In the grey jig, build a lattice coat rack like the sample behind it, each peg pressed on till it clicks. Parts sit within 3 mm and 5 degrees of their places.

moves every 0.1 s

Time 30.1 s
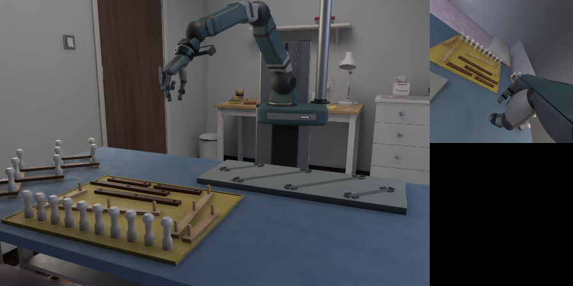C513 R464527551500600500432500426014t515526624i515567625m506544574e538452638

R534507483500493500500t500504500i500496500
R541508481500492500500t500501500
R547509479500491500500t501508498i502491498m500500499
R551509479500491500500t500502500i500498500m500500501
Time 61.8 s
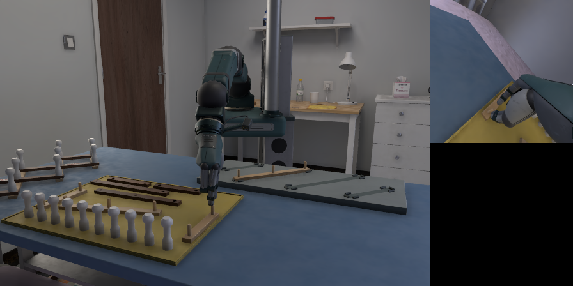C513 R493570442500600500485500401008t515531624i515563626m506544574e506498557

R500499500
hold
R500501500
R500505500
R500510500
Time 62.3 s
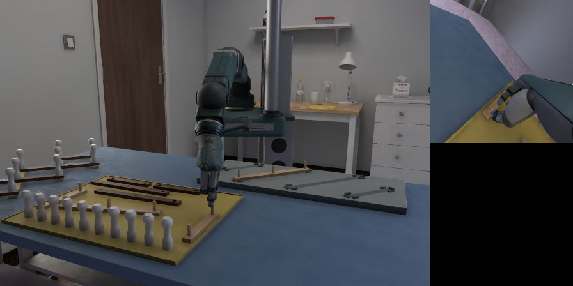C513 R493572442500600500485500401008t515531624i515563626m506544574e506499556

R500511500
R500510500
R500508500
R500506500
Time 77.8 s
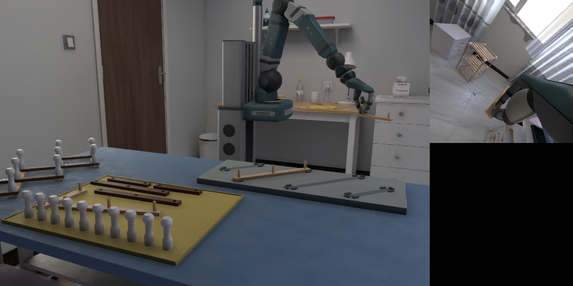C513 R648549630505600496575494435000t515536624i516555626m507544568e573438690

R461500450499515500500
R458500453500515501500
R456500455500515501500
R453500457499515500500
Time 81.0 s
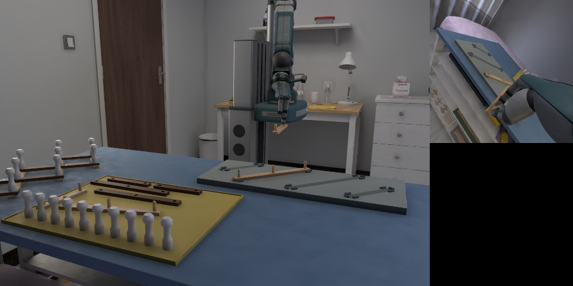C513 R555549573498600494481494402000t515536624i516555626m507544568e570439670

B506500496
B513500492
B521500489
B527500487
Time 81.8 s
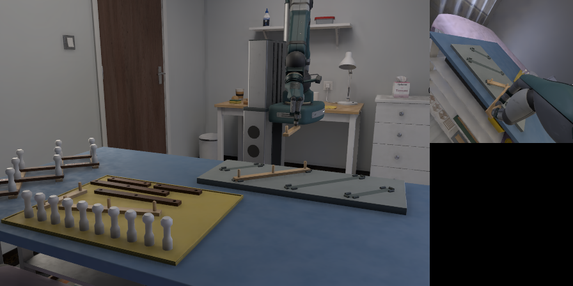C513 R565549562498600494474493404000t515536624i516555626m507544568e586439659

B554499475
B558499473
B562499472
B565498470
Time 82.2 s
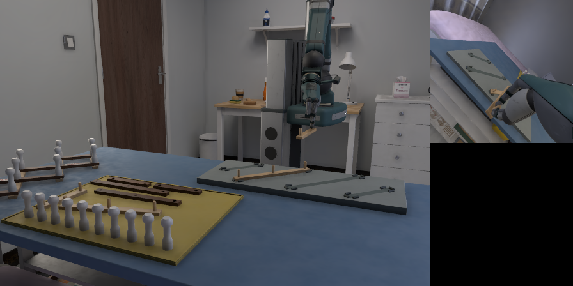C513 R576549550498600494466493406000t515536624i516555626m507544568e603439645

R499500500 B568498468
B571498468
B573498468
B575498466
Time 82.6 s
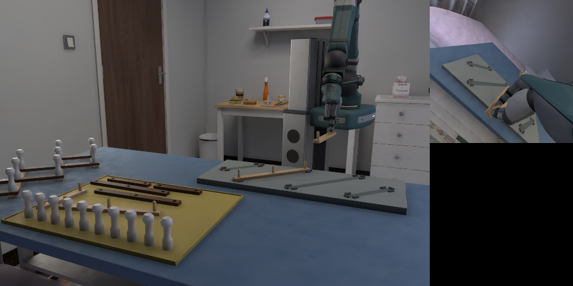C513 R587549534497600494457493410000t515536624i516555626m507544568e624439627

B575498465
B576497465
B576497465
B575498467
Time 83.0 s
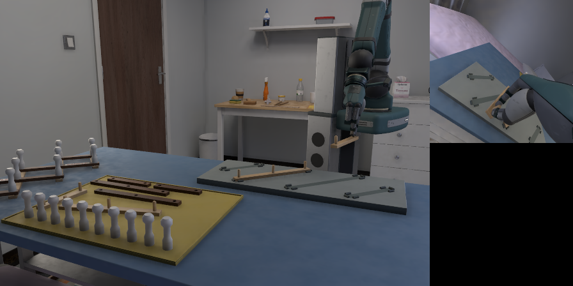C513 R598549516496600495448493415000t515536624i516555626m507544568e643439604

B574498468
B573498467
B571498467
B568498469
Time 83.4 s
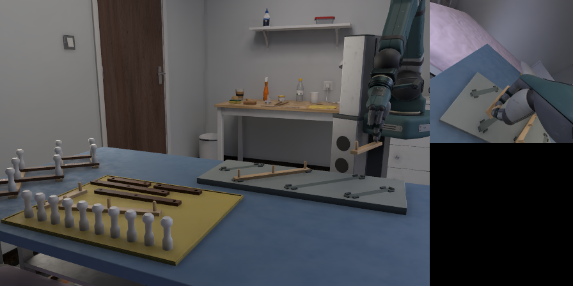C513 R606549498496600495440493420000t515536624i516555626m507544568e660439581

B564498470
B561498473
B557498475
B553498477
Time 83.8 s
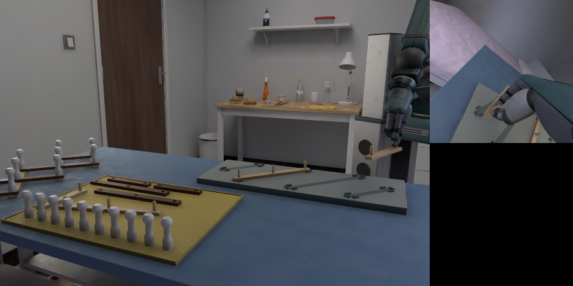C513 R612549482495600495434493425000t515536624i516555626m507544568e673439560

B547499480
B542499482
B537499483
B532499485
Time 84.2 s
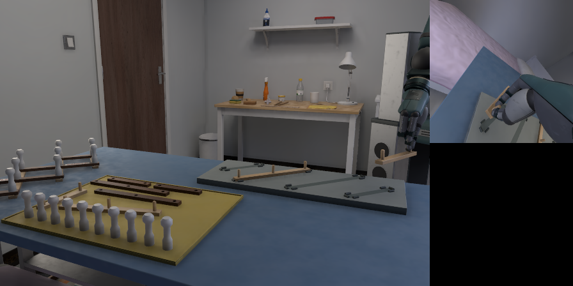C513 R615549472495600496430493429000t515536624i516555626m507544568e680439545

B526499490
B519499493
B513499495
hold
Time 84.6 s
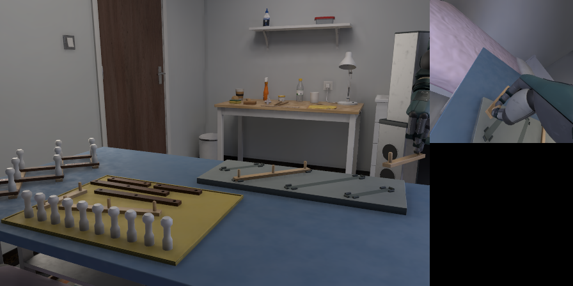C513 R616549466495600496429493430000t515536624i516555626m507544568e684439538

hold
hold
hold
R501500499
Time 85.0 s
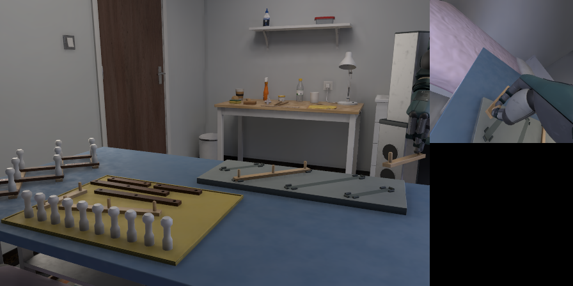C513 R616549466495600496429493430000t515536624i516555626m507544568e684439537

hold
hold
hold
B500500500
B502500494
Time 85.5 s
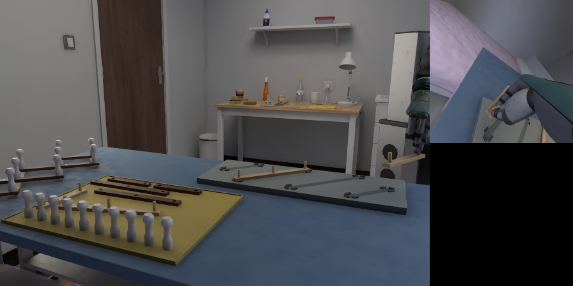C513 R616549467495600496429493430000t515536624i516555626m507544568e684439537

B505500479
B509500462
R499500500 B512500455
B511500460
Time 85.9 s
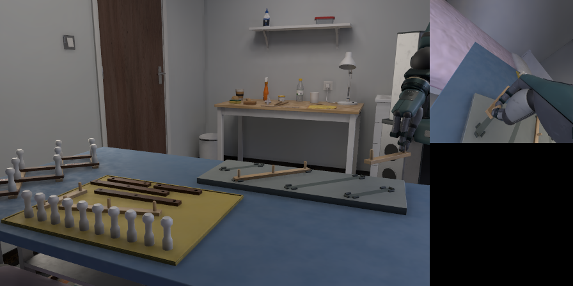C513 R608549472495600496422493438000t515536624i516555626m507544568e682439535

R500500500 B507500476
hold
R501500501
hold
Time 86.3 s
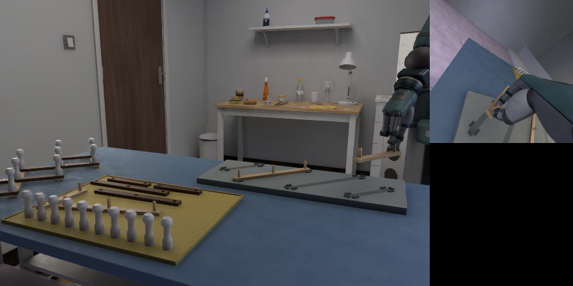C513 R605549473495600496420493441000t515536624i516555626m507544568e682439534

hold
hold
R498504505500501500500 B500500500
R496509510500502500500
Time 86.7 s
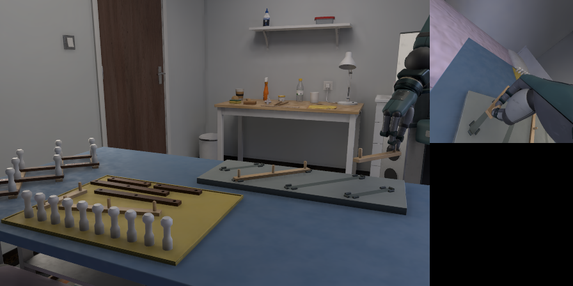C513 R605550474495600496419493441000t515536624i516555626m507544568e682440534

R495518511500503500500
R496525509
R497530505
R499531503
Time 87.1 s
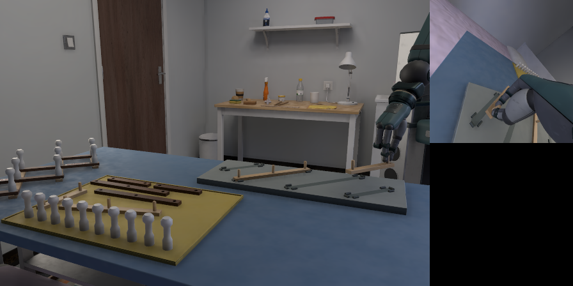C513 R604559478494600497418494443000t515536624i516555626m507544568e676442531

R500527501
R500522501
R500515500
R500510500
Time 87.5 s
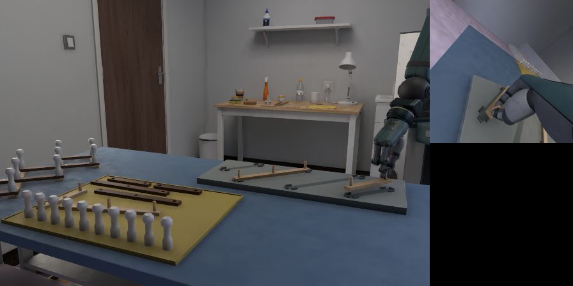C513 R603569478494600497418494443000t515536624i516555626m507544568e669445527

R500504500
hold
hold
R502503500499500501500
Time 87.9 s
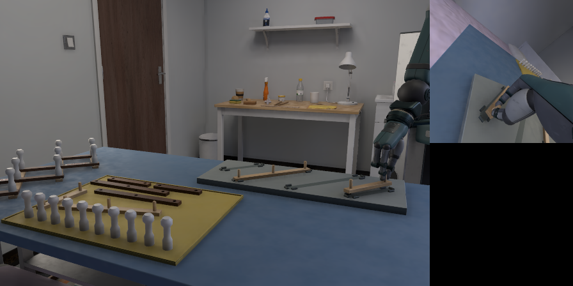C513 R603570478494600497418493443000t515536624i516555626m507544568e668446526

R503505500
R502505499499500501500
hold
R501502499
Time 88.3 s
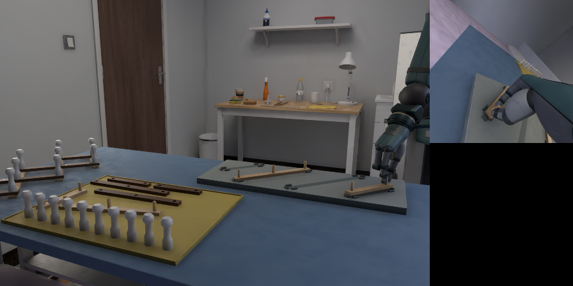C513 R604572478493600495418492444000t515536624i516555626m507544568e667446525

R501502500
R501502501
R500501502
R499501502
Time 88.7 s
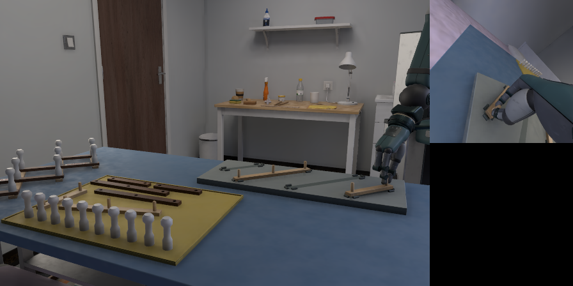C513 R605572478493600495418492444000t515536624i516555626m507544568e667447525

R499501501
R499502499
hold
R500501499
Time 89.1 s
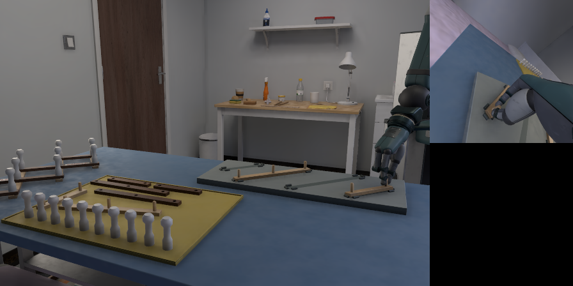C513 R604573478493600496418492444000t516536624i516555625m507544568e666447525

R500501500
hold
hold
Rt501503499i500498499
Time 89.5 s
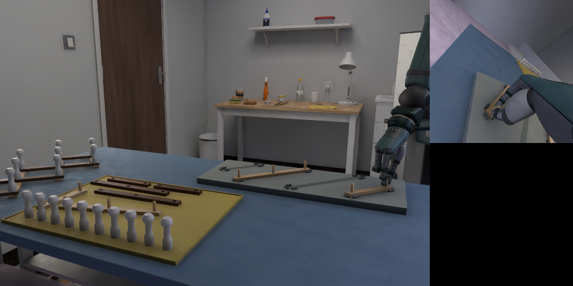C513 R604573478493600496418492444000t516536624i516555625m507544568e666447525

Rt500501500i500499500
Rt500499500i500501500
Rt500497500i500503500
Rt500495500i500505500
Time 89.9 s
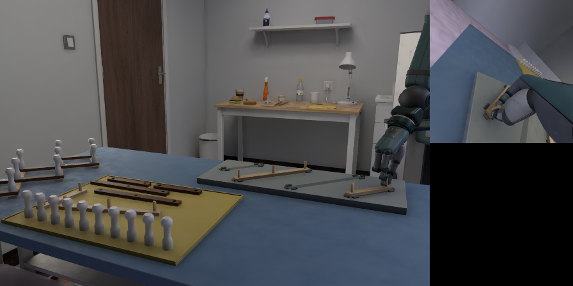C513 R604573478493600496418492444001t515534624i516556625m507544568e666447525

hold
Rt500499500i499505500m500500502
hold
Rm500500502
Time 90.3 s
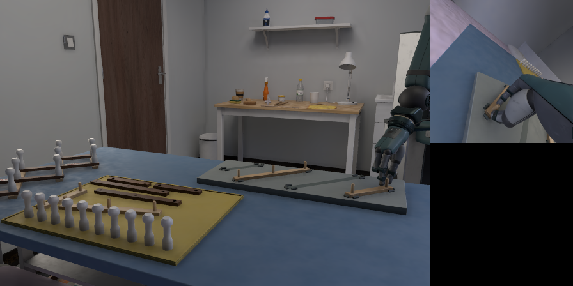C513 R604573478493600496418492444007t515531624i516562625m507544570e666447525

Rm500500502
R500498500m500500502
R500489500t500499500m500500502
R500477500m500500502
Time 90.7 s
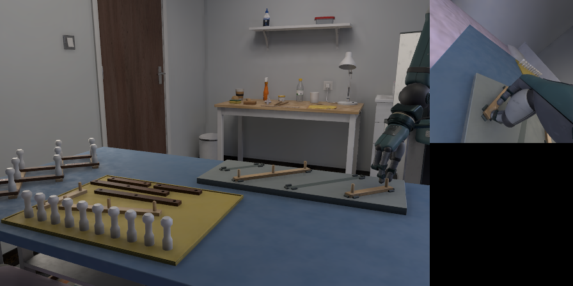C513 R604570478493600496418492444008t516531624i516563625m507544572e668446525

R495466499
R488461498500501500500m500500502
R474465496500503499500
R460473494501504499500
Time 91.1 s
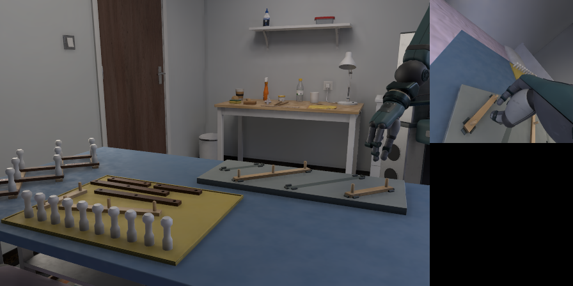C513 R597555477493600496416492446008t515531624i515563625m507544574e675442531

R451485494501504498500
R447493495501505499500
R446497497500505499500
R446499499500505499500
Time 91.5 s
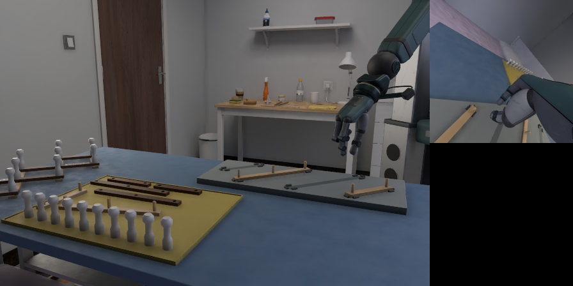C513 R575552474496600498413495452008t515531624i515563625m507544574e664447527

R446500501501505499500
R446500503501505500500
R446500505500505500500
R446500506500505500500
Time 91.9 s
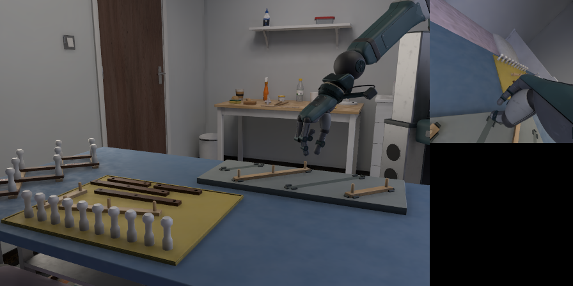C513 R552552475497600499409497458008t515531624i515563625m507544574e650457524

R446500508500505500500
R447500510500505499500
R448500511501505499500
R450500512501504500500
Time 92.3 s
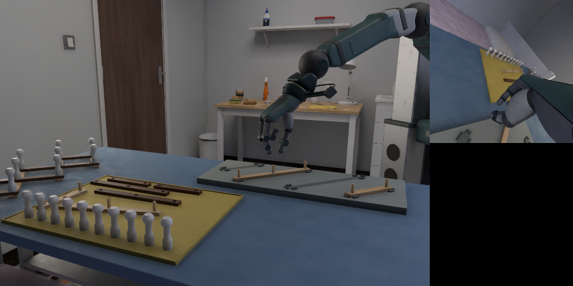C513 R530553479500600500406500465008t515531624i515563625m507544574e637471523

R456500511500504500500
R464499510
R473499508500502501500
R482499506500502501500
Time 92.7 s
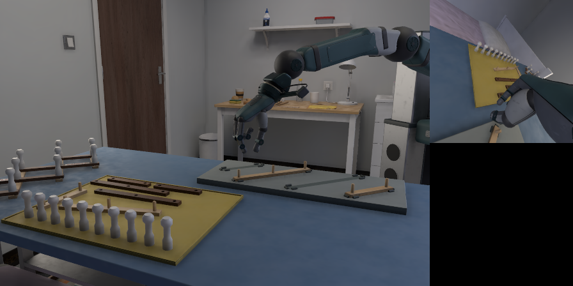C513 R517553483500600500405500468008t515531624i515563625m507544574e627487523

R490499504
hold
hold
hold
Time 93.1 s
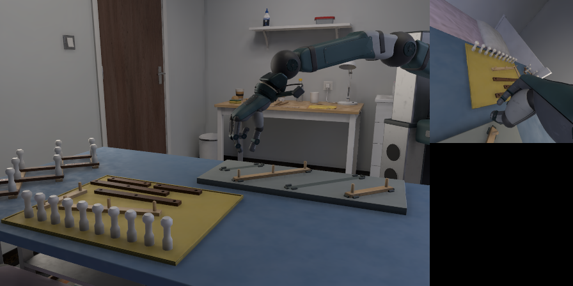C513 R515553484500600500405500469008t515531624i515563625m507544574e625491523

R500500500500500500500 B499500503
B496500510
B491500522
R501500500 B486500534
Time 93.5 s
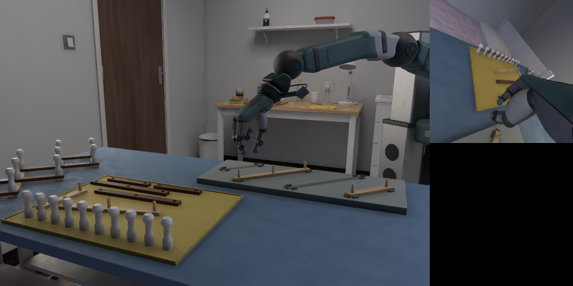C513 R518553478500600500406500465008t515531624i515563625m507544574e626491523

R501500499 B481499545
B477499554
B473499562
B471498568
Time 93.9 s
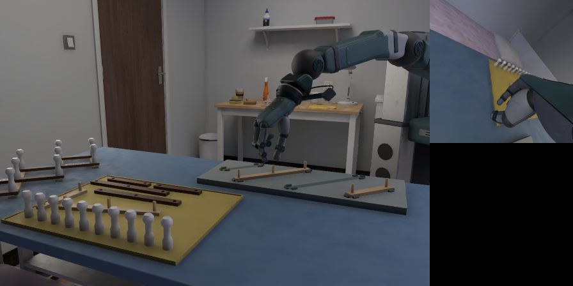C513 R530553459500600500413500450008t515531624i515563625m507544574e629491521

R501500499 B469498575
B467498578
B466498579
B466497581
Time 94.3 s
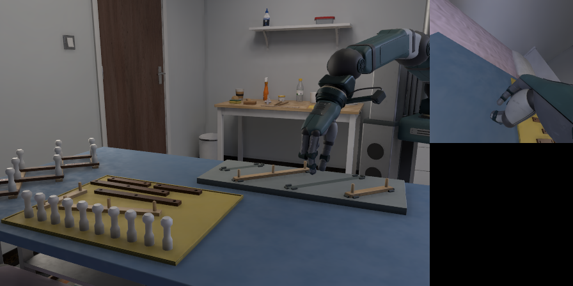C513 R552553436500600500427500432008t515531624i515563625m507544574e634490519

B467497580
B468498575
B470498569
B473498564
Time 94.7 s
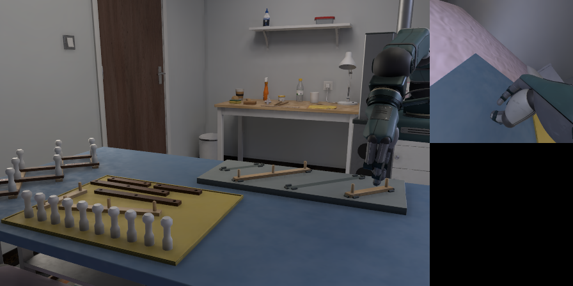C513 R577553420500600500444500417008t515531624i515563625m507544574e639490519

B476498557
R499500500 B480499546
B485499536
B490499525
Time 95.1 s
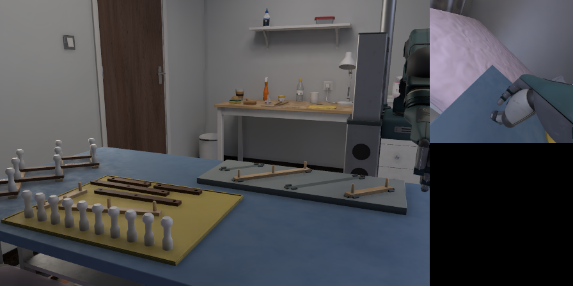C513 R592553413500600500455500411008t515531624i515563625m507544574e642491519

R501499500 B494499514
R499499501 B497499505
B495499501
B490499501
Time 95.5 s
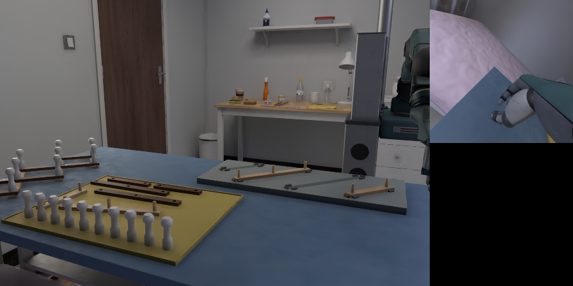C513 R594552413500600500456500410008t515531624i515563625m507544574e642490520

B484499501
B479500500
B473500499
B467500500
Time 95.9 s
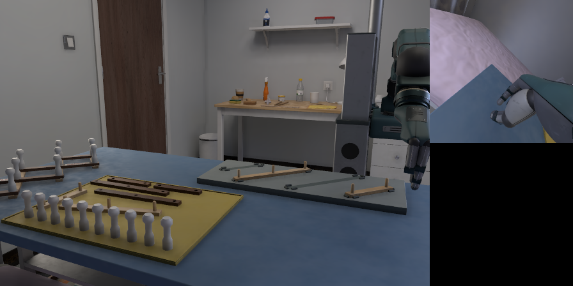C513 R586552416500600500457500410008t515531624i515563625m507544574e635490523

B462500501
R500500500 B458500501
B453500502
B449500502
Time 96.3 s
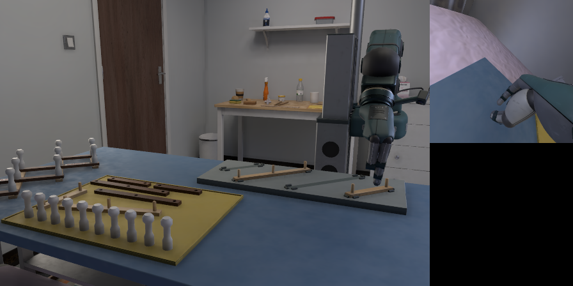C513 R571553423500600500458500409008t515531624i515563625m507544574e619491530

B445500503
B441500504
B437500504
B434500504
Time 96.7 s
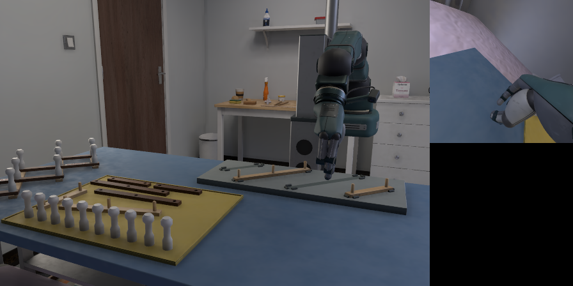C513 R549553432500600500459500409008t515531624i515563625m507544574e598491539

B432500505
B429499506
B427499506
B425500505
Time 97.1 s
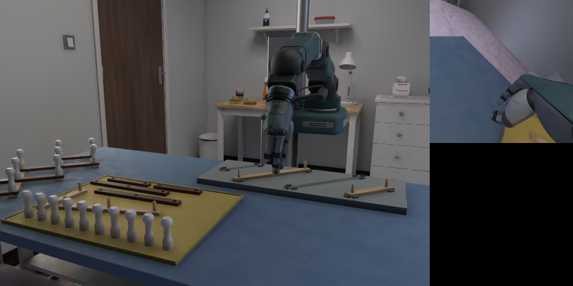C513 R525553443500600500460500408008t515531624i515563625m507544574e572491550

B424500504
B423500506
B423499507
B424499506
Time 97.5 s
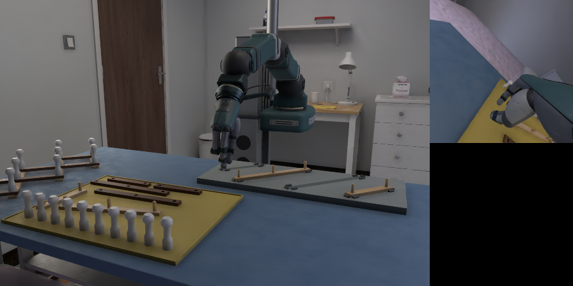C513 R498553453500600500462500407008t515531624i515563625m507544574e543491562

B424500505
B425500504
B425500506
B428499507
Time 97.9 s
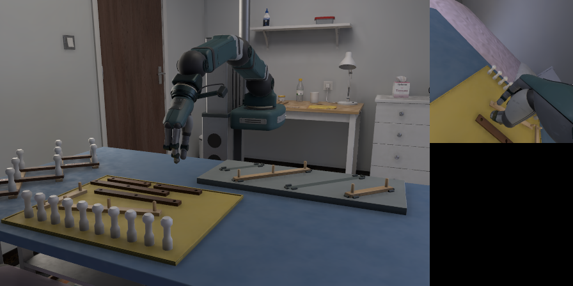C513 R471553463500600500463500407008t515531624i515563625m507544574e514491572

B429499506
B432500505
B435500503
B439500504
